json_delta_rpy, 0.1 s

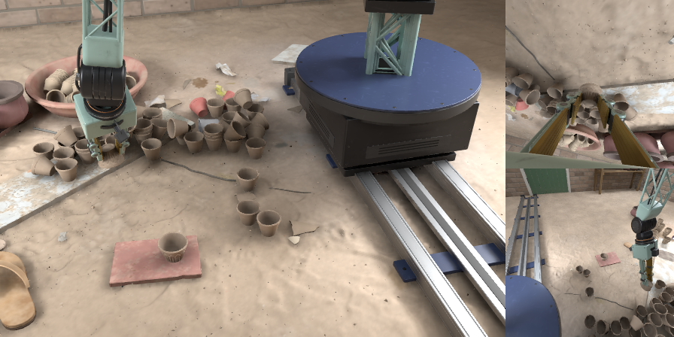R 277 -705 124, -49 -25 -84, 55 -83 -7, 42. Base. Camera 1448 -202 920, -81 -9 -58, -11 99 0

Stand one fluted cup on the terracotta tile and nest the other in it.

{"arm": {"position": {"x": 12.6, "y": 6.7, "z": -0.5}, "rotation": {"roll": 2.4, "pitch": -3.0, "yaw": -0.9}, "grip": 0.21}}
